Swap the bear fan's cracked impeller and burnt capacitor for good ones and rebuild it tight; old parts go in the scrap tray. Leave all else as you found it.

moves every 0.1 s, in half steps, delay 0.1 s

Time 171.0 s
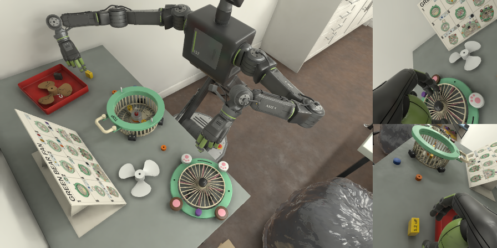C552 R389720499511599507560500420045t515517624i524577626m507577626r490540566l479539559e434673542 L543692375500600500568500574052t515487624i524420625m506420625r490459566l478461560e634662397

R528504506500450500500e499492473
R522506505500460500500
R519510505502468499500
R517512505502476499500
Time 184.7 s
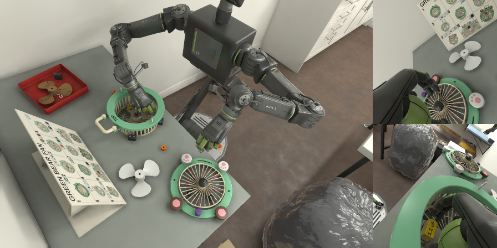C552 R479729444511599510569500428050t515514624i523579625m507580625r490540564l479539559e438687528 L543692375500600500568500573052t515487624i524420625m506420625r490459566l478461560e634662397

R495452497 L457522491500506500500
R492440496 L443528487500508500500e453504476
R491426495 L429532485500510500500
R489428499500502500500 L421534484498512501500
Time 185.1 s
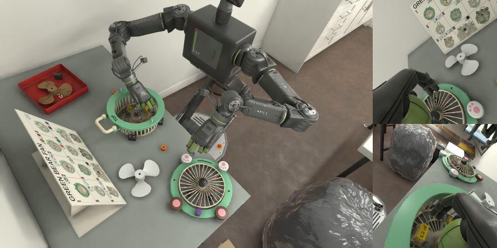C552 R478720443511599510569499428050t515514624i523579625m507580625r490540565l479539559e437683526 L533697372501600500571499570052t515487624i524420625m506420625r490459566l478461560e626663393

R484436505500508500500 L414542482498512501500
R474448516498518501500e490470526 L407544480498512501500
R463460527497530502500e487468551 L405544481498512501500
R451470542498542504500e489476573 L405544481498514501500
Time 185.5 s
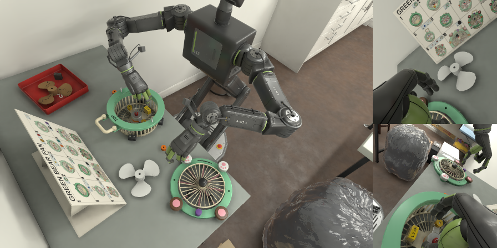C552 R474706444511599509564499423050t515514624i523579625m507580625r490540565l479539559e436676528 L515706367501600500577499564052t515487624i524420625m506420625r490459566l478461560e609667387

R444476552498552504500e494484589 L407546480498514501500
R437476558498558507500e501480597 L413540480498512501500
R431476561498562507500e506474597 L422536483498510501500
R429476562501564507500 L436534484500508503500
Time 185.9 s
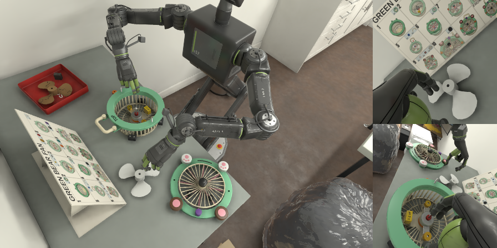C552 R462700454510599503532499405050t515514624i523579625m507580625r490540565l479539559e434671547 L495716363501600500583499555052t515487624i524420625m506420625r490459566l478461560e590671386

R430478563502566506500 L452532487500506503500
R432476559501566507500 L464524490497504502500
R432478559502564509500 L478520495498504501500
R437480556503560507500 L488512497
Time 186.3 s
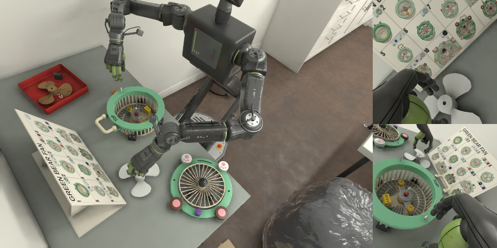C552 R446696467506600498483499401050t515514624i523579625m507580625r490540565l479539559e438666565 L483723360500600500586500551052t515487624i524420625m506420625r490459566l478461560e578675388

R443482548504552505500
R453486540504544505500
R462488533504538505500
R472490525502528503500
